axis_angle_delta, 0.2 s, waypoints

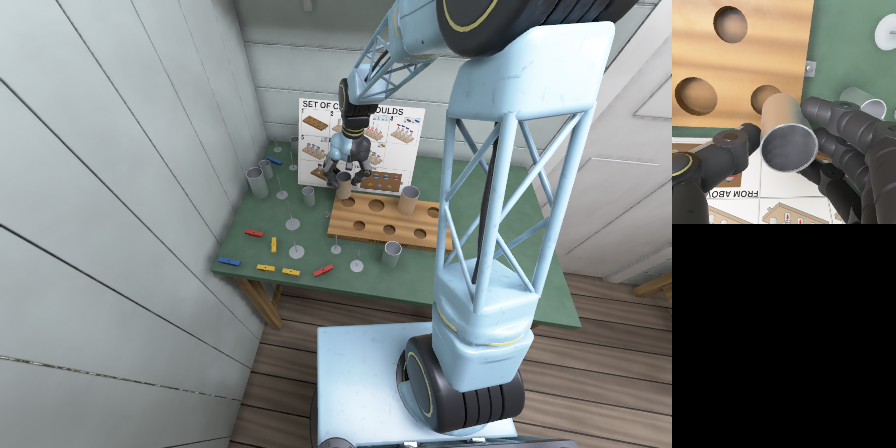R 637 141 115, 2 9 -100, 17 98 9, 43, tips 0 -32 176, 30 23 177, 0 34 179, -30 25 177. Base. Camera 12 199 745, 58 -3 -82, -5 -100 0

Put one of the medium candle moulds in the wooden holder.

position: -0.2 -1.3 -2.1; rotation: -0.91 0.38 -0.19 0.4; gripper: 2.8; thumb: 0.0 0.8 -0.2; index: 0.0 0.0 0.0; middle: 0.0 -1.3 -0.3; ring: 0.0 -0.1 0.0
base: 0.0 0.0 0.0
